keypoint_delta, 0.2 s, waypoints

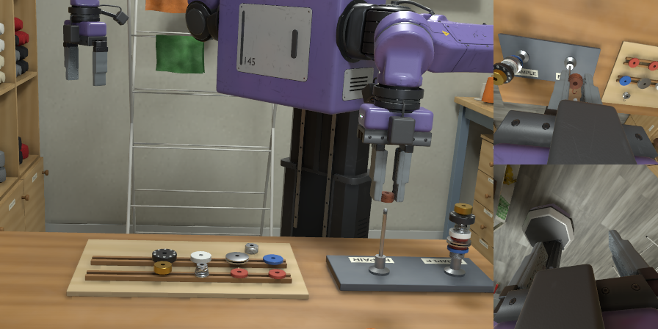R -349 201 1491, 0 100 0, -74 0 68, 94. L 217 269 930, -1 100 -3, -100 -1 -4, 21. Base. Camera 420, 1 25 97, 100 -5 0

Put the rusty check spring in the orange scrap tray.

R500500499 L486516449507500491488500486 B500500500
